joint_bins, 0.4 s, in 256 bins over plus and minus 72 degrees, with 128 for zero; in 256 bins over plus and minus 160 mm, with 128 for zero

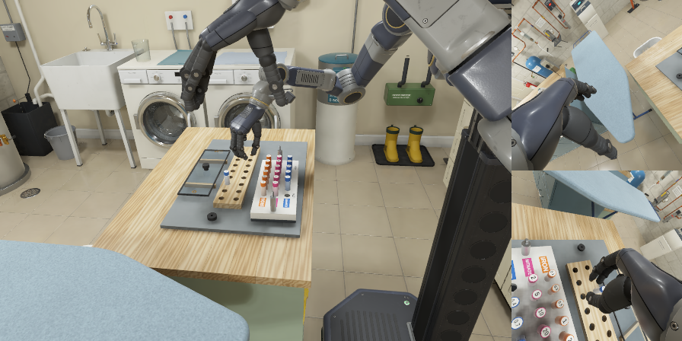R joints 43 39 -71 94 44 -69 -10, 499 -83 151, -1 0 -100, 71 70 -1, 21, tips 15 29 124, 24 64 125, 6 65 125, -10 40 64, -22 40 57. L joints 81 90 -48 106 87 -96 23, 421 361 471, 0 0 -100, -100 0 0, 96, tips 15 12 123, 21 -106 124, 4 -106 125, -13 -107 122, -28 -104 102. Torso joints 684. Base. Camera 321 816 627, 15 -85 -50, -99 -15 -5

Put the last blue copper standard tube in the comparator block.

113 137 137 99 133 142 124 54 128 128 128 128 128 128 128 128 128 128 128 130 128 128 129 128 128 128 128 128 128 128 255 128 128 128 128 128 128 128 128 128 128 128 128 128 128 128 128 128 128 128
